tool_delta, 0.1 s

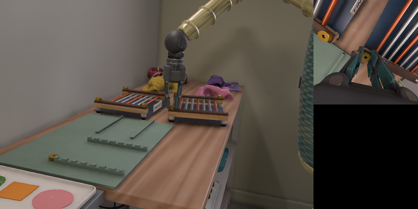R 74 290 1186, 0 100 -1, 100 0 7, 21. Base. Camera 366, 1 24 97, 100 -5 0

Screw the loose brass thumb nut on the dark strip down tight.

R501500500500500502512 B500500500
